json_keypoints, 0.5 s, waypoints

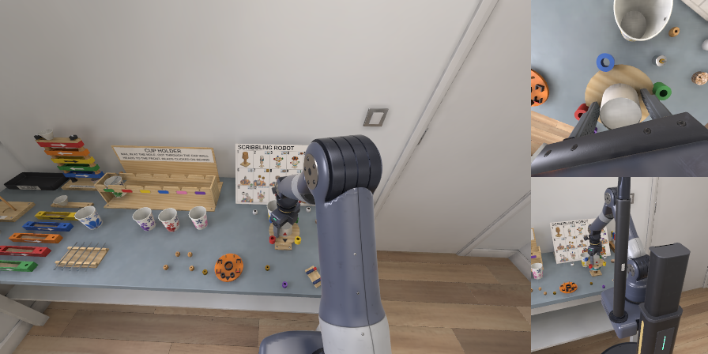R 503 105 863, 1 0 -100, 71 -70 0, 74. Base. Camera 24 158 1529, 76 3 -65, 5 -100 0
{"arm": {"points": [502.5, 105.1, 982.8, 469.5, 138.3, 862.7, 536.8, 72.4, 862.9]}, "base": [0.0, 0.0, 0.000]}

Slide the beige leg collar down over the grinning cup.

{"arm": {"points": [501.5, 104.8, 1004.3, 468.1, 136.9, 884.1, 535.2, 71.0, 884.6]}, "base": [0.0, -0.1, 0.000]}
